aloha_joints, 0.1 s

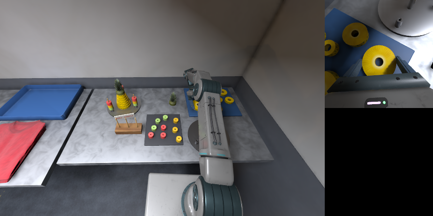R joints 4 70 10 49 -30 90 -31, 659 -84 32, -43 -36 -83, -64 76 0, 98. Torso joints 505. Base. Camera 2 153 715, 67 3 -75, 4 -100 0
[0.071, 1.223, 0.170, 0.853, -0.519, 1.579, -0.542, 0.89, 0.505, 0.000, 0.000, 0.000]

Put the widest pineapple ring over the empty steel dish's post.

[0.071, 1.216, 0.170, 0.856, -0.518, 1.583, -0.543, 0.84, 0.506, 0.000, 0.000, 0.000]
